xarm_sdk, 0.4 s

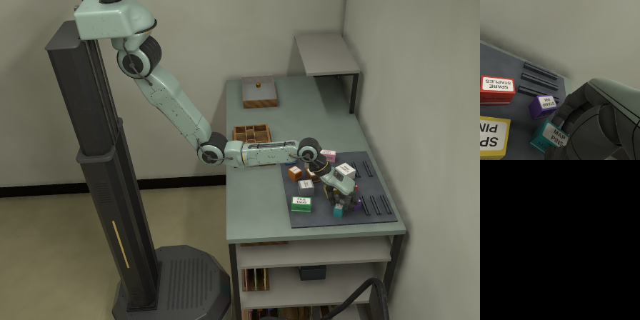R 736 -163 54, 1 0 -100, 90 -43 1, 30, tips 20 32 149, 31 81 150, 8 81 150, -14 48 80. Base. Camera 359 -1313 1178, 1 79 -61, 100 -5 -5
arm.set_servo_cartesian([735.5, -163.3, 54.4, 179.6, 0.1, 64.5])
arm.set_gripper_position(220)
arm.move_thumb(19.9, 32.1, 148.9)
arm.move_index(30.7, 81.3, 150.3)
arm.move_middle(8.3, 80.6, 149.8)
arm.move_ring(-13.8, 48.2, 79.9)
base.move(0.0, 0.0, 0.0)

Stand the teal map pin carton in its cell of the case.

arm.set_servo_cartesian([735.6, -163.3, 73.1, 179.7, 0.1, 64.5])
arm.set_gripper_position(105)
arm.move_thumb(19.7, 37.2, 147.9)
arm.move_index(30.8, 77.7, 149.8)
arm.move_middle(7.9, 79.2, 149.3)
arm.move_ring(-13.8, 48.2, 78.5)
